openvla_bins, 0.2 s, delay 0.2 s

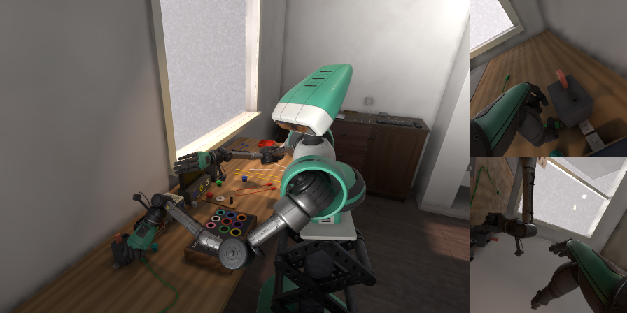R -225 51 1029, -97 20 -11, 12 6 -99, 96, tips 15 -12 123, 21 106 124, 4 106 125, -13 107 122, -28 104 102. L -361 357 933, -21 84 50, 44 -38 82, 15, tips 17 -26 106, 17 -68 108, 7 -44 71, -10 -40 65, -22 -39 56. Base. Camera 746, 0 -91 -41

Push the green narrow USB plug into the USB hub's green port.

128 128 128 128 128 128 255 128 128 128 128 128 128 128 128 128 128 128 128 128 128 128 143 114 113 128 128 128 36 128 128 128 128 128 128 128 128 128 128 128 129 127 128 129 128 128 128
